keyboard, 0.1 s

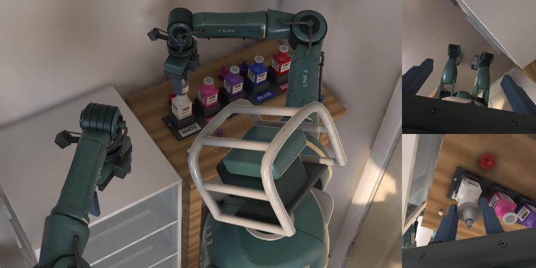R -16 1192 1168, 1 100 1, 37 -1 93, 35. L -152 1062 741, 0 100 0, 45 0 89, 110. Base. Camera 1336, 2 77 64, 100 -3 0

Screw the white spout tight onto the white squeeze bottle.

R> a1 f5 x11
